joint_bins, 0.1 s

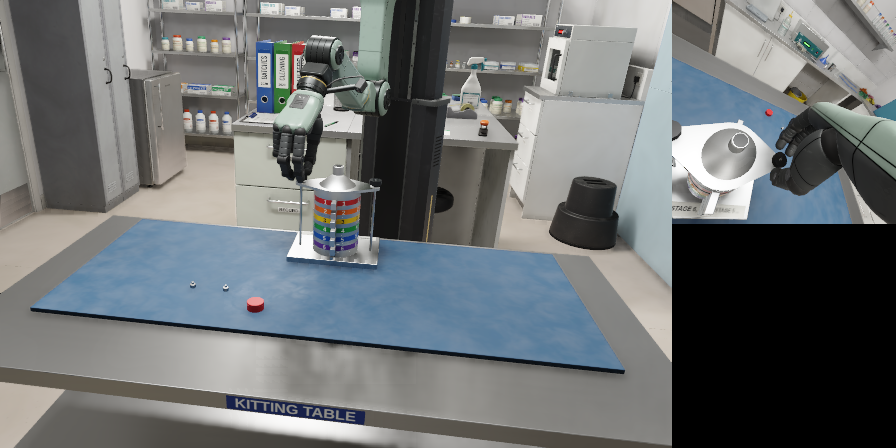R joints -12 -6 125 -1 -82 1, 504 107 196, 0 -1 -100, 98 18 0, 31, tips 19 31 148, 31 81 150, 8 80 149, -13 48 79. Torso joints 838. Base. Camera 1317 778 510, -75 -53 -38, -59 81 4

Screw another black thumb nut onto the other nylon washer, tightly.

137 131 125 148 123 99 68 128 128 128 128 128 128 128 128 128 128 128 128 128 128 128 128
